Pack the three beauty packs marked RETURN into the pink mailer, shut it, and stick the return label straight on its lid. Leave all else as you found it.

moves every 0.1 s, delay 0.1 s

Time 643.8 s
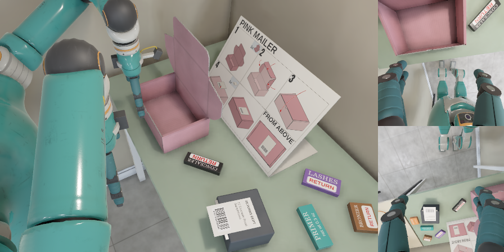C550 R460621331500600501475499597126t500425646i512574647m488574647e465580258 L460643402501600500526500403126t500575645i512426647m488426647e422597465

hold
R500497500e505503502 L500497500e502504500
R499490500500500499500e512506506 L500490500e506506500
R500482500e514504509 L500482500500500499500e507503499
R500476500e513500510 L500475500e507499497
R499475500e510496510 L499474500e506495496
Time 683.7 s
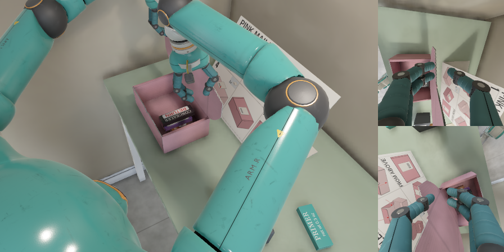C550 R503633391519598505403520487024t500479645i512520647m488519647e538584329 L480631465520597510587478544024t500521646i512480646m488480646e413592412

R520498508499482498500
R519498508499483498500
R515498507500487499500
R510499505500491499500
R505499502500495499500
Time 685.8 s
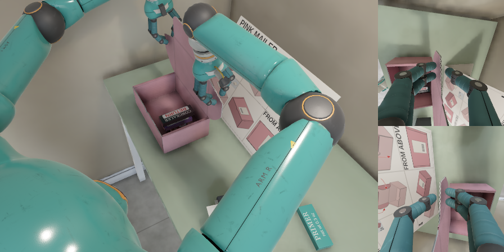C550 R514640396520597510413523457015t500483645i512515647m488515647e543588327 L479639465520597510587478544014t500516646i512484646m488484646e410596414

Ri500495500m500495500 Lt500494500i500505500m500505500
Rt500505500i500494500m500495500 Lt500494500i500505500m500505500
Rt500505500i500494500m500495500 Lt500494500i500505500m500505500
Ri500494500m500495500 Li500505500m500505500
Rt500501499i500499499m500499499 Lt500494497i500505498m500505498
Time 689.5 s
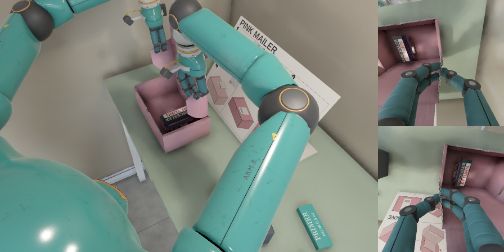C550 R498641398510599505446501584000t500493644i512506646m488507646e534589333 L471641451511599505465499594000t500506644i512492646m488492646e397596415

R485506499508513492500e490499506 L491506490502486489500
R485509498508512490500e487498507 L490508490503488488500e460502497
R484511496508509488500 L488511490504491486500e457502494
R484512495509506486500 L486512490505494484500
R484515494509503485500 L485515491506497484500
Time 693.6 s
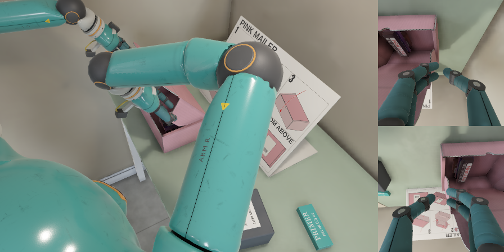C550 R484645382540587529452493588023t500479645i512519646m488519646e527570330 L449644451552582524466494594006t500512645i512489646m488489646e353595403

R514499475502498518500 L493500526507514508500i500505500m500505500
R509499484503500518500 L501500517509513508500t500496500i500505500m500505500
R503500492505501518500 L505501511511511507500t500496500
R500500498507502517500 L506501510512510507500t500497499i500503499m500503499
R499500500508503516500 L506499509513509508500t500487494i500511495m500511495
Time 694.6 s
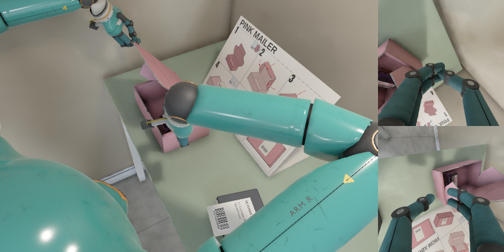C550 R487644373484584551473446580025t500479645i512520646m488520646e560583303 L450644468538584539513454588000t500501643i512499645m488499645e364598409

R500500500502499505500 L506500508511508510500t500502500i500499500m500499500
L507501506509508509500t500503501i500498501m500498501
R500500500500500500500 L507501505506507508500
L505502503503505506500
L502501501
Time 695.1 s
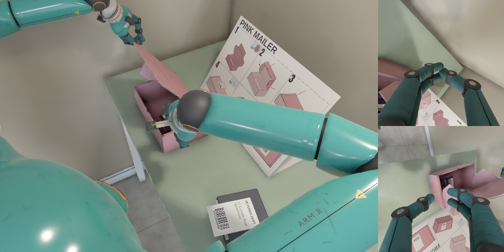C550 R486644373479582553475443578025t500479645i512520646m488520646e561584301 L454644471530583547534445576000t500505644i512497646m488497646e370599411

L501500500
hold
hold
hold
B498502494
Lt500499500 B494507484
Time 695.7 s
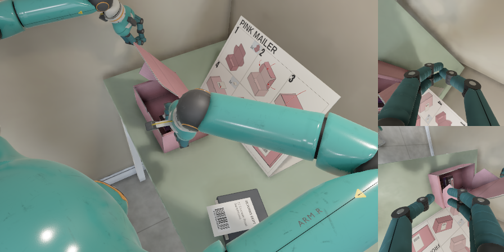C550 R487644372479582553476443578025t500479645i512520646m488520646e561584300 L455644471530583547535445575000t500505644i512497646m488497646e371599412

Li500501500m500501500 B489512472
B486516461
B483520451
B480524442
B477527435
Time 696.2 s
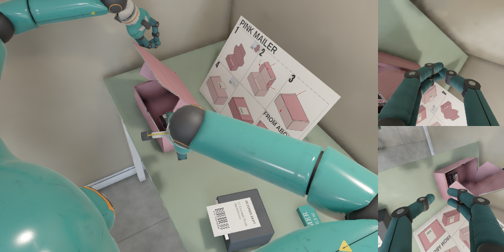C550 R488644362488582556489443581025t500479645i512520646m488520646e549584278 L472644464537583542547445569000t500505644i512497646m488497646e379599419

B475529430
B474531426
B474532423
B474532424
B474532426
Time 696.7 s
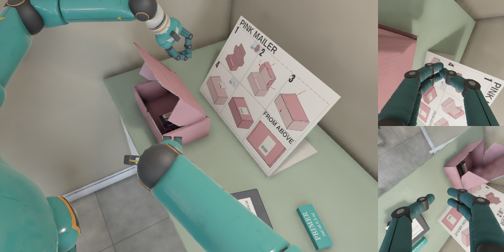C550 R485644343504582557512443581025t500479645i512520646m488520646e520584245 L499644446547583530565445553000t500505644i512497646m488497646e397599428

B476530429
B478527434
B479524441
B482521449
B485517458
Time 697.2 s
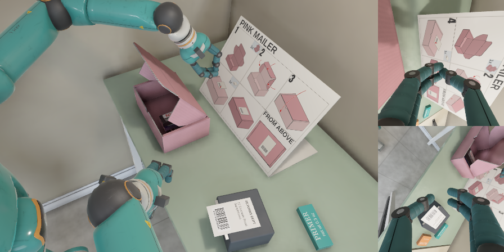C550 R478644328518582555531443576025t500479645i512520646m488520646e490584225 L517644424553583517575445536000t500505644i512497646m488497646e414599432

B489513469
B493508480
B497503491
hold
hold
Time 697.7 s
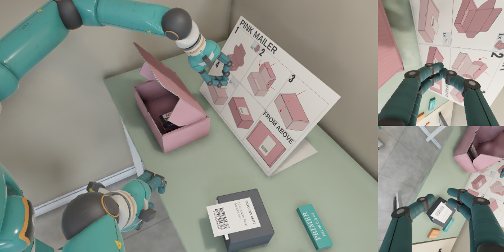C550 R476644324521582553536443574025t500479645i512520646m488520646e480584221 L521644418554583514577445531000t500505644i512497646m488497646e419599432

hold
hold
R502498507503499503500 L495500504501504501500
R504496513508499506500 L491501508503509503500
R504495518512500507500 L488502512505513504500
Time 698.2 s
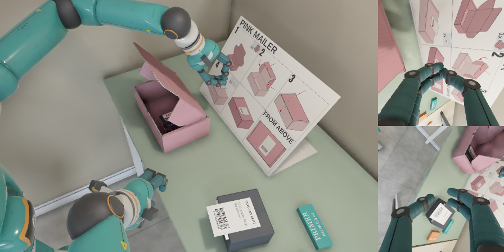C550 R477643327517580558538440571025t500479645i512520646m488520646e481586220 L519644419553584512580446524000t500505644i512497646m488497646e417598433

R504494519514502507500 L485502514506515504500
R504493519516504507500 L483502515506516505500
R503494518517505506500 L484501515505516505500
R502494517517505504500 L484502515505516505500
R501494517517505503500 L484502514506516505500
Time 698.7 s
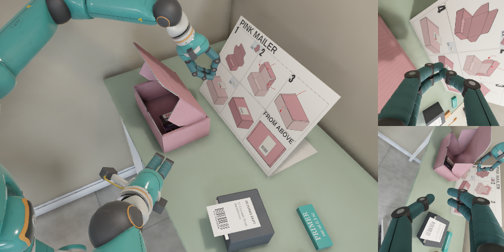C550 R479639338514561578550428548025t500479645i512520646m488520646e482597218 L510645427548588506588452493000t500505644i512497646m488497646e409596436

R501494517517505503500 L484502514506516505500
R502494517518505503500 L484502515506517505500
R502494518518504502500 L484502515506517505500t500499500i500501499m500501499
R503494520518502502500 L484502515506516506500
R504494522518500503500 L486503512506516506500
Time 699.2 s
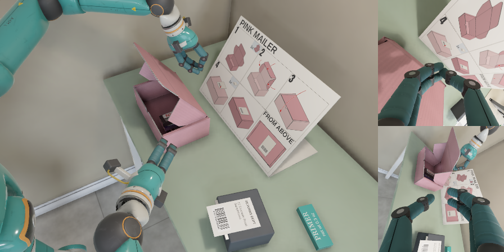C550 R480635348518534593556419519025t500479645i512520646m488520646e482619220 L501646435540591503585464461000t500505644i512497646m488497646e403595437

R506494523517497504500e495536511 L490504509506516505500
R508494524515493504500e499518513 L496506503506516505500
R508495525512489505500 L501509498506517505500i500501500m500501500
R508497524509486506500 L507511492506517505500
R509496523506484506500 L511511487506516505500
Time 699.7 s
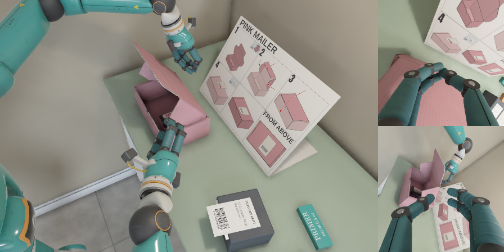C550 R483632362500510599562422508025t500479645i512520646m488520646e483624228 L499650436532595502570478433000t500504644i512496646m488496646e407597437

R511496520504484507500 L514512485506516505500
R512495518503484508500 L515512485506516505500
R510496518501484508500 L514513485506516505500e524505491
R509496518500484508500 L514512484506516505500m500502499
R507498519501484508500 L515512484506516505500
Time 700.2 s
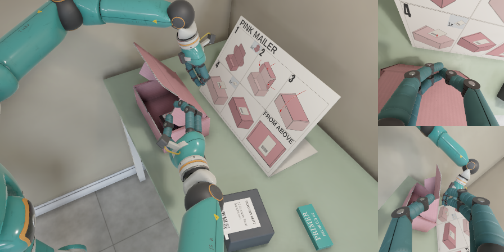C550 R488630372469504595567431525025t500479645i512520646m488520646e487601249 L507657428523597504548493412000t500505644i512497646m488497646e419600432

R505500519502485509500 L515514484506516505500
R500500520504487509500 L514519484506514504500m500501500
R496501520506488509500 L512524484505512503500
R494502516506492508500 L508524487502507502500
R495501512505496505500 L504521491m500501499
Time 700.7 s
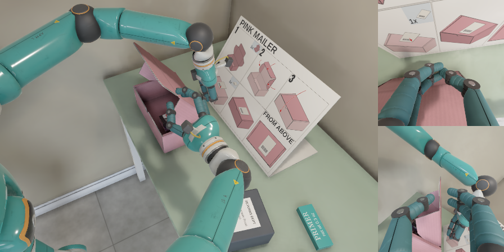C550 R487630382447490584570439537025t500479645i512520646m488520646e482610271 L514668419517598508526503403000t500505644i512497646m488497647e430606426

R498500506504499502500 L501512495500500500500
R499500502502500501500 L500504498
L500500500
hold
R500500501 L499501500
R495502506t500504499i500497500m500498500 L497506499
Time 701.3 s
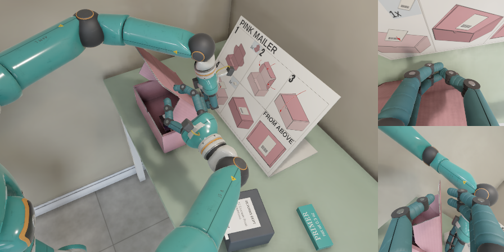C550 R486630383446486583571440536025t500479645i512520646m488520646e481613274 L514671418517598508526504403000t500505644i512497646m488497646e431608426

R490504512500499500500t500501500i500500501m500501500 L494511498500499500500
R490503515t500504499i500497499m500497499 L491509497
R491502515t500499500i500500499m500499500 L491503496
R492501513499500501500i500500499 L495500497
R494500511t500498501i500501501
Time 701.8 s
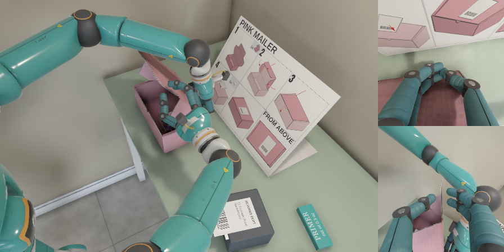C550 R482631390446486583571440537020t500481645i512518646m488518646e478615281 L510675417517598508526504404000t500505644i512497646m488497646e428608427

R496499507500500500500
R499500502 Lt500499500m500502500
hold
Rt500505500i500495500m500497501 Li500502499
Ri500494500m500496501 Lm500501499
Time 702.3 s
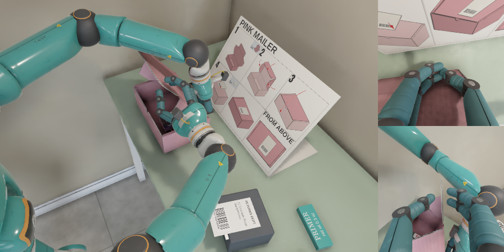C550 R480631392446486583571440537021t500480646i512519647m488518646e477615282 L510675417517598508526504404000t500505645i512497646m488497647e428608427

Rt500506500i500494500m500495500 Li500501500
Rt500506500i500494500m500494500
Rt500505500i500494500m500494500
Rt500505500i500494500m500494500
Rt500505500i500494500m500494500
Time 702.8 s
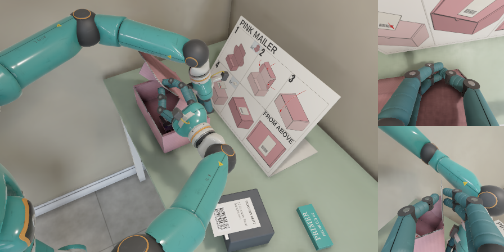C550 R480631392446486583571440537004t500489646i512510647m488511647e477615282 L510675417517598508526504404000t500504645i512496647m488496646e428608427

Rt500505500i500499500m500494500
Rt500503498i500496498m500496498
Rt500515491i500487493m500488493
Rt500526483i500477487m500479487
Rt500530479i500474485m500475485
Rt500529480i500475486
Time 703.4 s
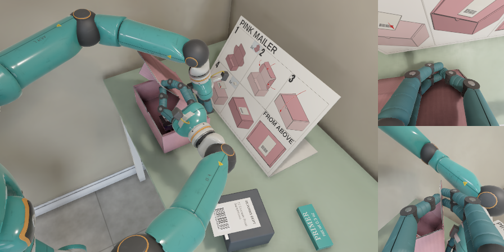C550 R480631392446486583571440537000t500493644i512507646m488507646e477615282 L510675417517598508526503404000t500504645i512496647m488496646e428608427

hold
hold
R501500500t500528481
hold
R501500500
hold
hold
hold
Li500502499
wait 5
R499502499502500495500
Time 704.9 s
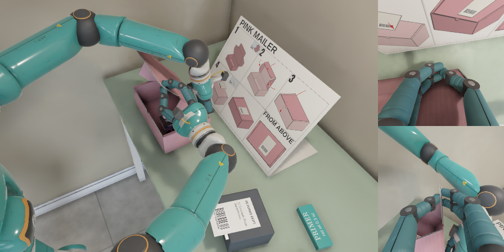C550 R481631392446486583571440537000t500493644i512507646m488507646e477615282 L510675417517598508526504404000t500504645i512497646m488496646e428608427

R497504498505500491500
R496505497507500488500
R495506497508500485500
R495506497508500483500
R495506497508500483500
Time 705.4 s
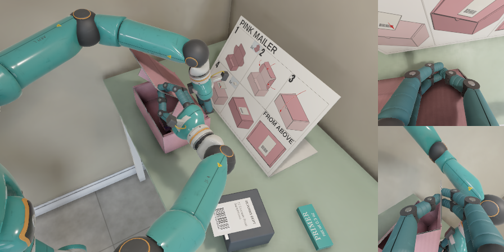C550 R478634391443489581555421528000t500493644i512507646m488506645e477616281 L510675416517598508526504404000t500504645i512497646m488496646e428608427

R495507497508500483500 Lt500500499
R495508497508500483500i500473485m500478488
R496508498509500483500
R496508498509500483500e501499498 Lt500499500
R495509498508500483500e502498497
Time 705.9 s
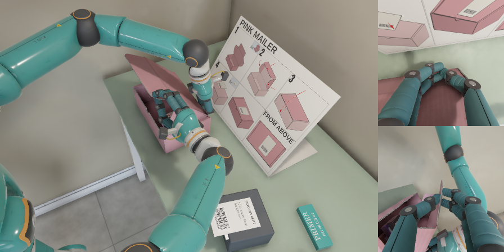C550 R475638389440494580527405514000t500493644i512509646m488504645e478617280 L510675417517598508526504404000t500505644i512497646m488497646e428608427

R496510498508501483500e502500496 Lt500490495i500508496m500508496
R497510498509501483500e502502496 Lt500486493i500511495m500511495
R498510498509500483500
R498511499508500483500 Lt500486493i500511494m500512494
R498510499508501483500 Lt500485491i500513493m500513493
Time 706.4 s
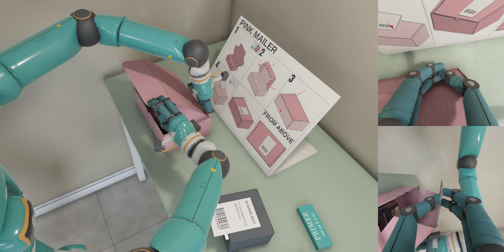C550 R473644388439500579496400498000t500493644i512509646m488505646e479618278 L510675417517598508526504404000t500502643i512498646m488498646e428608427

R499511499509501483500 Lt500489494i500510495m500510495
R499511500509500483500 Lt500487493i500512494m500512494
R500511500508500483500 Lt500483490i500514492m500515492
R500510500508501483500 Lt500481488i500516491m500517491
R501510500508501483500 Lt500480487i500517490m500518490
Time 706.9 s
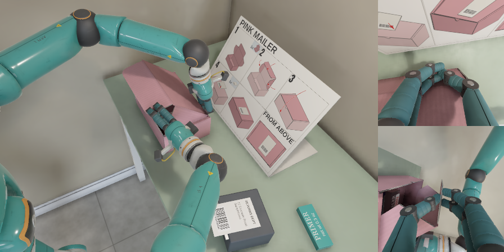C550 R472649388440507580466408482000t500493644i512509646m488505646e479620276 L510675417517598508526504404000t500501643i512499645m488498645e428608427

R501510501509500483500 Lt500480487i500518490m500518490
R502509501509500483500 Lt500484490i500515492m500515492
R502509501508500483500 Lt500490494i500510495m500510495
R503508502508501483500 Lt500495496i500506497m500506497
R504507502509501484500 Lt500499499i500502499m500502499
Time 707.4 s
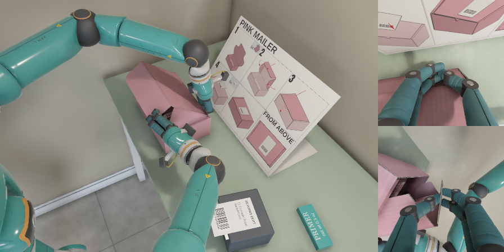C550 R473654388443512582439427469000t500493644i512509646m488505646e479623275 L510675417517598508526504404000t500502643i512499645m488498645e428608427

R505506502509500484500i500471484m500480488 Lt500503500i500498500m500499500
R505506503508500483500 Lm500499500
R506504503508501484500e500499500 Lt500502500i500499500m500499500
R506504503508501485500 Lt500490495i500508496m500509496
R506503503507501487500 Lt500479487i500518490m500518490
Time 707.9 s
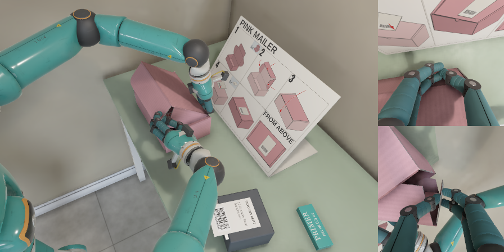C550 R476658390447516584421454459000t500493644i512509646m488505646e478624275 L510675417517598508526503404000t500503643i512497645m488497646e428608427

R504502502505500491500 Lt500473481i500523486m500524485
R503501501503500495500 Lt500475483m500523486
Lt500478484
Li500520488
Lt500478485m500522487
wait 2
R501499500498501504500
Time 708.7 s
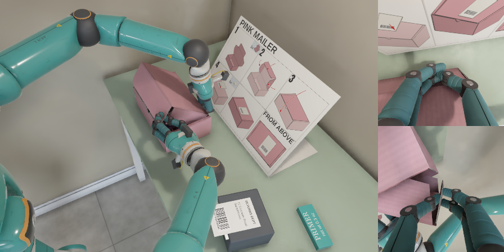C550 R476658390448516584418462457000t500493644i512509647m488504645e478625276 L510675417517598508526504404000t500497641i512501644m488499645e428608427

R500498499496501508500
R498497499494500512500 Lt500484489i500515492m500518491
R497496499492500515500 Lt500490493i500510495m500512494
R496496498492500516500 Lt500496497i500505498m500507497
R496496498492500516500 Lt500501500i500501500m500502499
